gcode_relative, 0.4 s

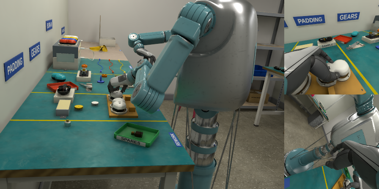R 393 -210 114, -22 32 -92, -94 19 29, 12, tips 17 39 125, 21 88 125, 6 45 63. L 438 74 48, 37 -46 -81, -78 -62 0, 21, tips 15 -21 124, 15 -70 125, 6 -45 64. Base. Camera -152 1118 431, 38 -87 -31, -90 -42 9

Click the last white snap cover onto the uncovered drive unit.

T1 G91 G1 X0.0 Y0.0 Z0.0 A0.0 B0.0 C0.0 S12.4
T2 G91 G1 X-1.5 Y1.8 Z-7.2 A0.2 B0.0 C-1.5 S6.4
T2 M100 (thumb) 0.3 -6.1 -1.4
T2 M100 (index) 1.0 5.9 -1.9
T2 M100 (middle) 0.0 -1.0 -0.9
